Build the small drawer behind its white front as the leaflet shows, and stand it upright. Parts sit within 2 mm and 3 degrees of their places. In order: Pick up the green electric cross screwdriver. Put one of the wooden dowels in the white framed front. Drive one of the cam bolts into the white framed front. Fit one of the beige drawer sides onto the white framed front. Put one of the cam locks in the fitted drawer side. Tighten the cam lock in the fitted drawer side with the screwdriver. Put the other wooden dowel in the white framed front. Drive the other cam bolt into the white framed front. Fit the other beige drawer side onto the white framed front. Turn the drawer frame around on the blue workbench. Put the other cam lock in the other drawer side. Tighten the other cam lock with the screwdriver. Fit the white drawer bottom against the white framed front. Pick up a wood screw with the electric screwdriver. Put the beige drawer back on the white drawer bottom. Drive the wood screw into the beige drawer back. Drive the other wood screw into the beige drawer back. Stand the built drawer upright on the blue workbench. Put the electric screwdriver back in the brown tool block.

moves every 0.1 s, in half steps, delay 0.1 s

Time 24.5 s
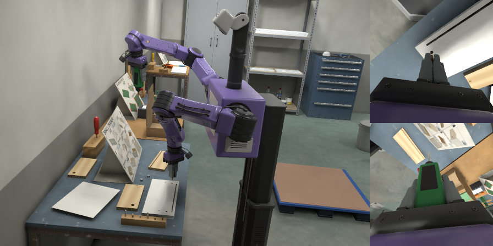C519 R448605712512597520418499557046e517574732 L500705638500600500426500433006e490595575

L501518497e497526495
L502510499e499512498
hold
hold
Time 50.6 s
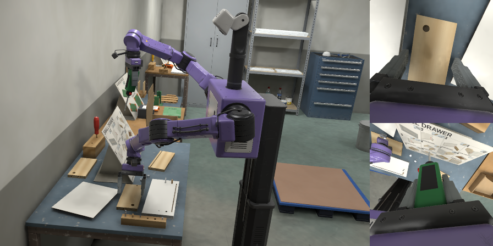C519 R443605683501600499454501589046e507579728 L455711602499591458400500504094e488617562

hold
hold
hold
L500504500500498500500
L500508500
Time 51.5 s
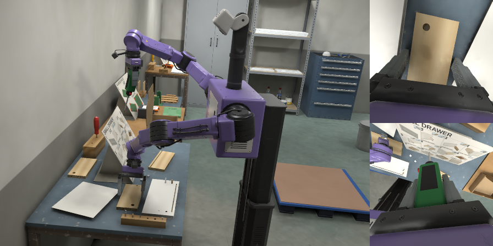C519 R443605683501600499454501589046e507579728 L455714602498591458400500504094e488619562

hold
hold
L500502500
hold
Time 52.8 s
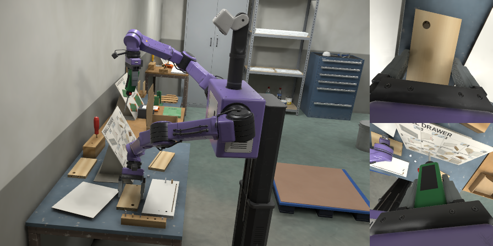C519 R443605683501600499454501589046e507579728 L455716602498591458400500504090e489621563

hold
L500500500
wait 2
L500472500
L499440498e486464483
L499404498e481438472
L500380500e483426466
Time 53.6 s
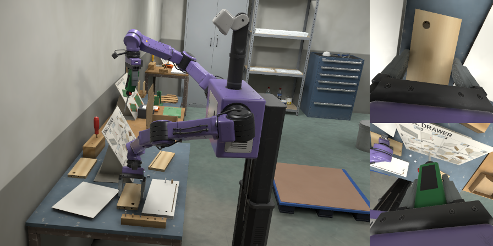C519 R443605683501600499454501589046e507579728 L455713602498591458400500504090e488618562

L500364500
L500362500
L502398499
L502442499
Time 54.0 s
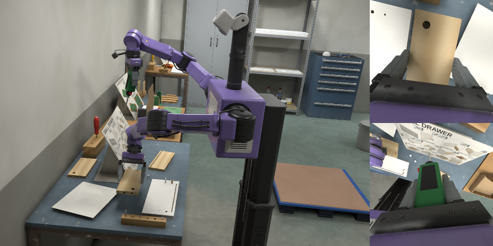C519 R443605683501600499454501589046e507579728 L455693602498591458400499504090e486605557

hold
hold
hold
hold
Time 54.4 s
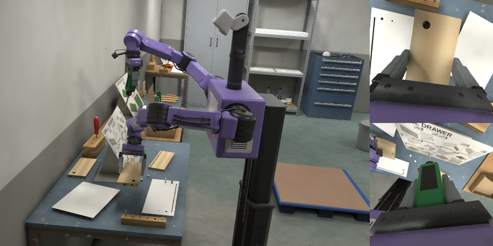C519 R443605683501600499454501589046e507579728 L455686602498591458400500504090e486600556

B500500502
B500500510
B500500523
R499498496 L501498497 B500500538
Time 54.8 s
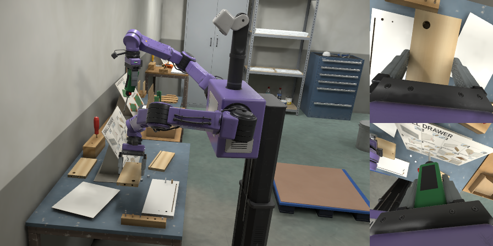C519 R442605682501600499453501588046e506579728 L455686601499591458400500503090e486600555

B500500550
R499496491500498500500 B500500560
B500500568
R502496496 L503498498500498500500 B500500575
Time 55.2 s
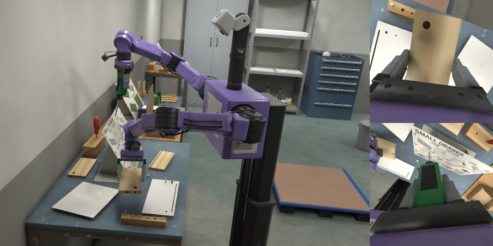C519 R433605663501600499440501580046e492579719 L458686585505591458401500488090e494600545

L503498498 B500500581
B500500585
B500500586
B500500585
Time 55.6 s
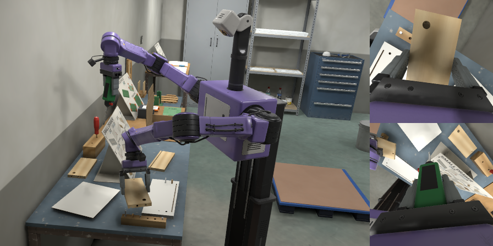C519 R425605631501600499424502565046e471579700 L467686560515591460406500466090e510600530

B500500582
B500500577
B500500570
B500500562
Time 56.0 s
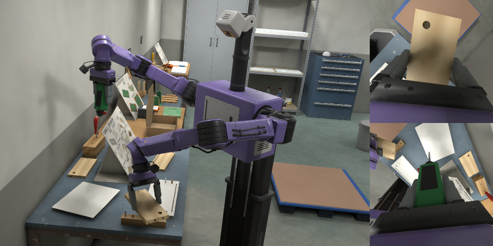C519 R425605598501600500411501546046e454579675 L481686539523591465416500446090e530600519

B500500552
L499498503 B500500540
R501498504 B500500526
B500500513
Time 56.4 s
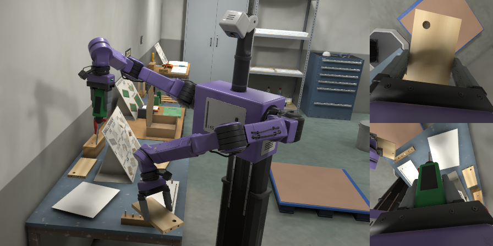C519 R428604579501600500406501534046e446579657 L491686527528591468424500435090e544600514

R500498507 L498498504500502500500 B497500504
B491500500
B481500499
B471500499
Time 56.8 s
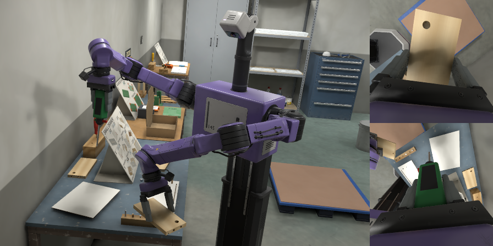C519 R429605579502600500405502533046e446579655 L493686528528591468424501435090e547600514

R509492506 L506494506498500501500 B462500500
B454500500
B447500500
B440500500
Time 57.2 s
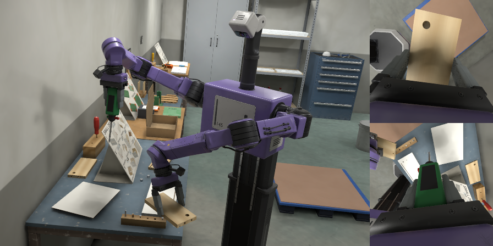C519 R440605591501600500406501533046e455579666 L504686540528591468424500435090e556600525

B434500501
B429500501
B426500501
B424500500
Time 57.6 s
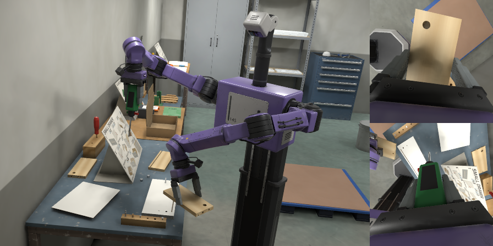C519 R458605610502600500405502533046e472579684 L521686559528591468424500434090e573600544

B423500500
B422500500
B424500500
B427500500
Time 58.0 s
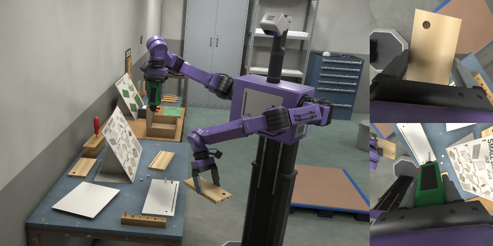C519 R478605633501600500405502533046e492579707 L542686582528591468424500434090e593600566

B431500500
B435500501
B441500501
B448500500
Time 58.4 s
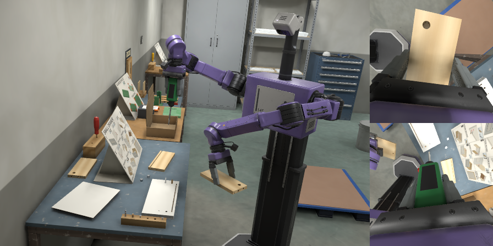C519 R496604653501600500405501532046e510579728 L560686602528591468425500434090e612600587

B456500500
B465500500
B474500500
B483500500
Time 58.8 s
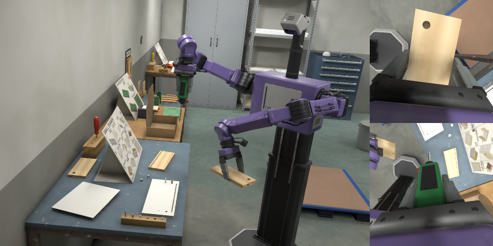C519 R508604666501600499405501532046e522579741 L571686615528590468425500434090e624600601

hold
B499500496
B501500489
B500500479
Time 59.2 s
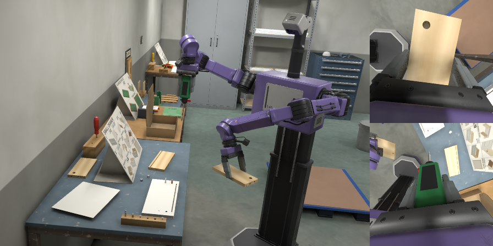C519 R509604668501600500406501533046e525579745 L573686617528591468424500435090e627600604

R501498504500502500500 B500500470
B500500461
R503496508 B500500454
B500500447
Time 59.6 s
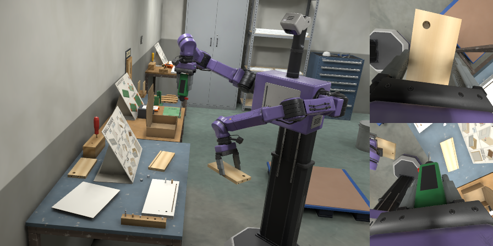C519 R507605681501600500409501542046e529579754 L566686624525591466419500441090e620600606

L498500501 B500500440
B500500433
R502496503 B500500427
B500500422
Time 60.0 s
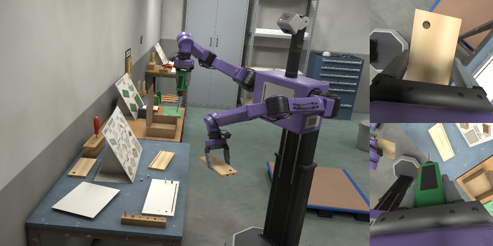C519 R505605705502600500417501556046e538579773 L553686640519591462410500456090e605600612

B500500418
B500500414
B500500411
B500500409
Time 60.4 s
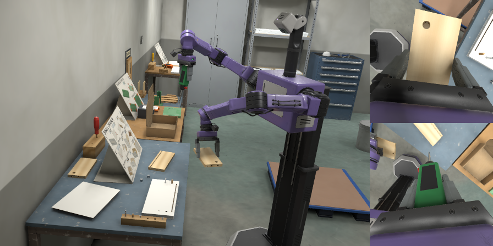C519 R509605739501600499432502574046e557579796 L542686663510591459403500477090e586600625

B500500409
B500500409
R503496501 B500500409
B500500410
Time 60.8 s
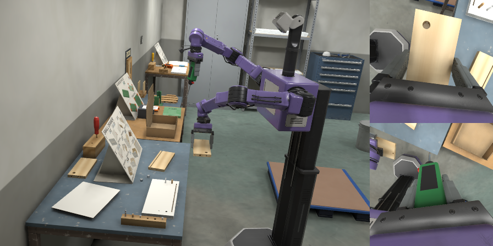C519 R523605773501600499453502588046e583579816 L535686692499590457400500502090e569600643

B500500413
B500500417
B500500421
L502498499 B500500426
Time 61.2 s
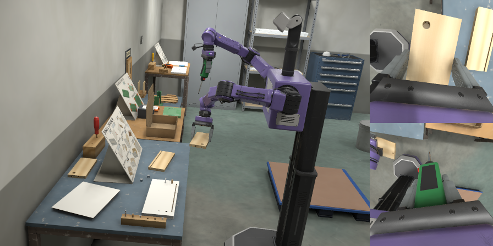C519 R543605801501600499475502597046e612579829 L536686719489590459403500526090e557600664

B500500432
R499498496 B500500438
B500500445
B500500452
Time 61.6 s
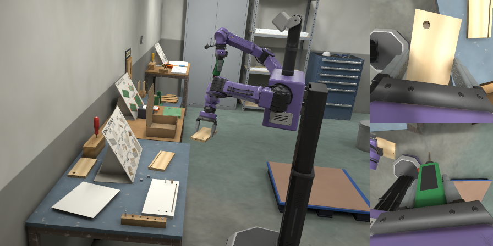C519 R563605819500600498493502600046e637579834 L541686740482590462410500543090e551600683

B500500461
L499498496 B500500469
R498496497 B500500478
B500500486
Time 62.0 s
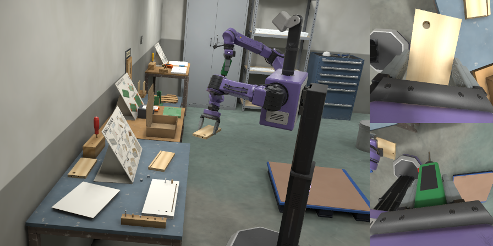C519 R575605827500600498503502600046e652579835 L546686751478590464415500552090e550600695

R497496495 L498498497
hold
hold
hold
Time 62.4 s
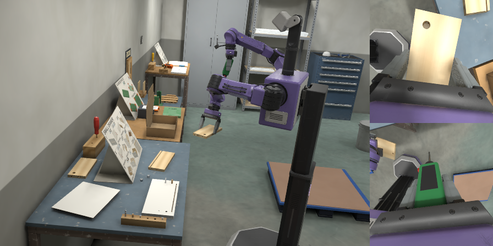C519 R577604828500600499505501600046e655579834 L546686752477591464416500554090e549600697

hold
hold
B500500498
B500500488
B500500471
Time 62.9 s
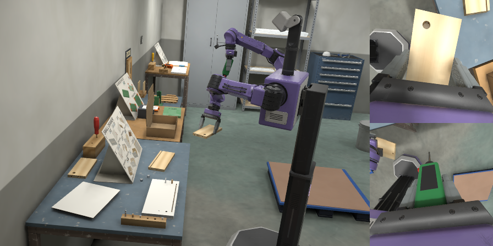C519 R577604828500600499505501600046e655579834 L546686752477591464416500554090e549600697

L503498501 B500500452
R508498504 L505498504 B500500438
B500500429
L504498502 B500500427
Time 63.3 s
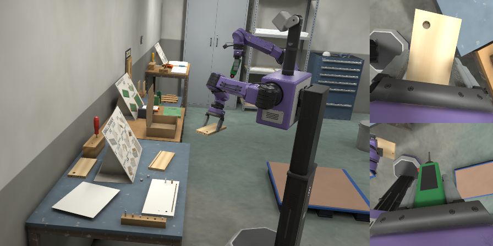C519 R594605837500600499519501598046e670579833 L554686766473591468424500565090e549600708

R503496498 B500500430
B500500440
B500500455
R497496495 L498498497 B500500473
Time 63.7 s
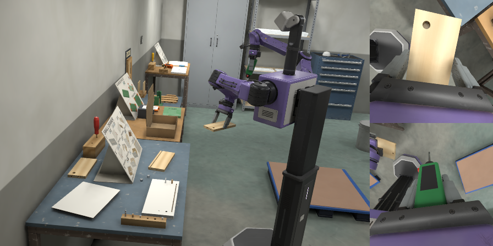C519 R621605845500600498536502593046e695579827 L567686783467590473437500577090e553600727

B502500490
R492496496 L495498496 B510500499
B523500502
B537500501
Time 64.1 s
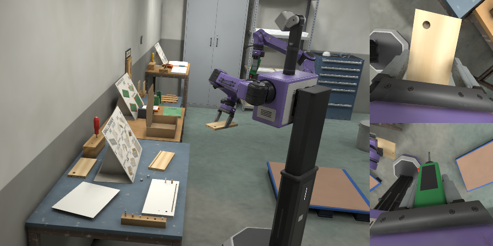C519 R624604846499600499539501592046e699579825 L569685786466590474439500579090e553600733

R491504508 B548500500
B557500500
B565500499
B570500499
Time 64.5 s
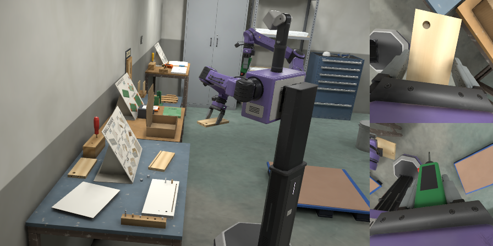C519 R609605861500600498539501592046e687579838 L554686800466590474439500579090e540600745

B571500499
B570500499
B566500499
B560500499
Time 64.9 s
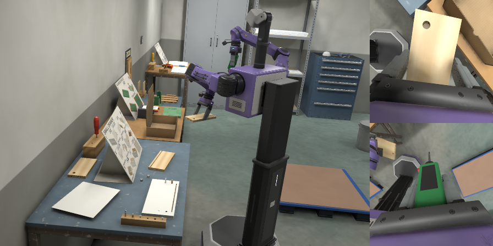C519 R589605881500600498539501592046e668579857 L534686820466591474439500580090e521600765

B551500500
B540500500
B527500500
B513500500
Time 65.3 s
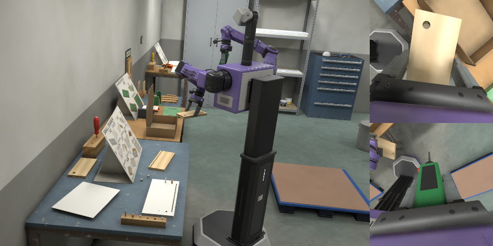C519 R576605895500600498539502592046e653579872 L521686834466591474439500580090e506600780

B504500504
B499500512
B499500524
R496498498 B499500537
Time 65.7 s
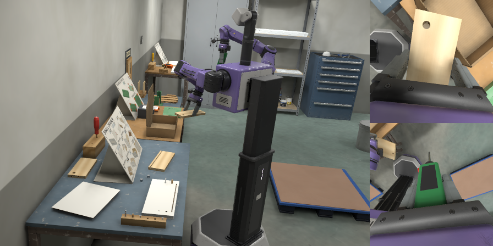C519 R573604895499600499538502593046e649579875 L519686834466590474438500579090e504600781

L494502499 B500500548
R492498498 B500500558
B500500565
R499494496 L499498496 B500500573
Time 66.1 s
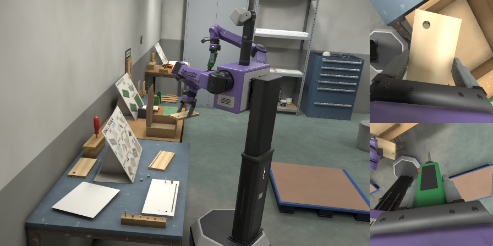C519 R553605890500600498525502597046e634579880 L508686822471590469428500569090e501600769

B500500578
B500500583
R498498497 L499498498 B500500586
B500500588
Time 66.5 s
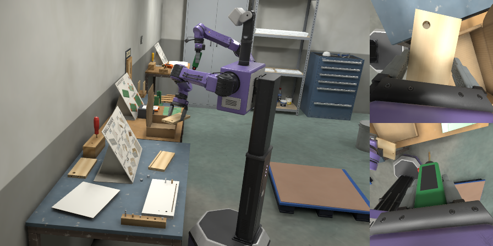C519 R525604877500600498503502600046e607579884 L495686800478591464415500552090e499600748

B500500588
R502496496 B500500586
B500500582
B500500577
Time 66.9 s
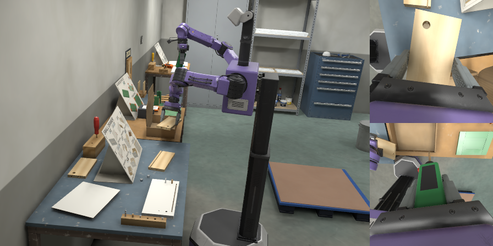C519 R497604854501600499479501598046e575579882 L487686774487591460405500530090e503600724

B500500570
B500500562
R504496502 B500500553
B500500543
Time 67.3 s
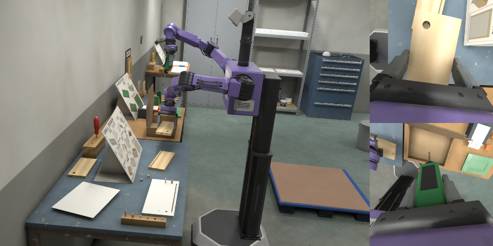C519 R480605833501600499462501592046e550579874 L485686752495591458401500512090e511600705

B500500532
R504498502 L502498503 B500500520
B500500509
R503498505 L501498504
